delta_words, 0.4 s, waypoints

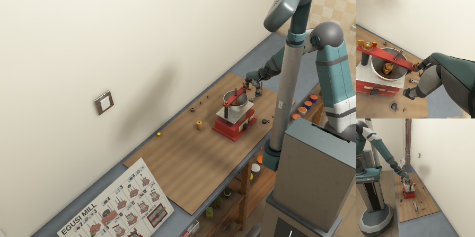R 266 1135 1288, 0 100 0, -43 0 90, 41, tips 16 8 124, 15 85 125, 6 43 74. Base. Camera 1378, -6 71 70, 100 8 0

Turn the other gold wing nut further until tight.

R left 7 down 1 near 8 ccw 1 close 2t500500500i502498500m500500500 B500500501
